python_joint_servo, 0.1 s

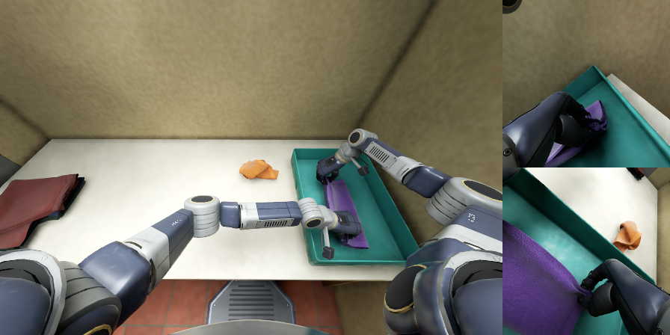R joints 48 73 -98 51 102 -73 -90, 531 -337 59, 0 -29 -96, -1 96 -29, 3, tips 16 34 124, 22 53 125, 8 52 126, -13 47 122, -27 49 110. L joints -26 49 -74 60 58 -27 -14, 297 -339 61, 0 -30 -95, -1 95 -30, 4, tips 14 -35 125, 22 -54 126, 3 -55 128, -13 -46 122, -27 -49 109. Torso joints 639. Base. Head 0 52. Camera 110 -2 694, 62 0 -79, 0 -100 0
right.servo_j([0.829, 1.272, -1.702, 0.898, 1.774, -1.270, -1.572])
right.gripper.move(0.003)
right.move_thumb(0.016, 0.034, 0.124)
right.move_index(0.022, 0.053, 0.125)
right.move_middle(0.008, 0.052, 0.126)
right.move_ring(-0.013, 0.047, 0.122)
right.move_little(-0.027, 0.049, 0.110)
left.servo_j([-0.447, 0.851, -1.300, 1.052, 1.015, -0.477, -0.236])
left.gripper.move(0.004)
left.move_thumb(0.014, -0.035, 0.125)
left.move_index(0.022, -0.054, 0.126)
left.move_middle(0.003, -0.055, 0.128)
left.move_ring(-0.013, -0.046, 0.122)
left.move_little(-0.027, -0.049, 0.109)
torso.move(0.639)
base.move(0.000, 0.000, 0.000)
head.move(0.001, 0.902)

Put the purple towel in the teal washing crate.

right.servo_j([0.825, 1.275, -1.724, 0.901, 1.790, -1.253, -1.570])
right.gripper.move(0.001)
right.move_thumb(0.020, 0.074, 0.104)
right.move_index(0.019, 0.032, 0.115)
right.move_middle(0.004, 0.040, 0.119)
right.move_little(-0.027, 0.048, 0.110)
left.servo_j([-0.440, 0.842, -1.304, 1.052, 1.014, -0.472, -0.241])
left.gripper.move(0.000)
left.move_thumb(0.020, -0.077, 0.103)
left.move_index(0.019, -0.029, 0.114)
left.move_middle(0.006, -0.037, 0.119)
left.move_ring(-0.011, -0.042, 0.120)
left.move_little(-0.027, -0.049, 0.110)
torso.move(0.640)
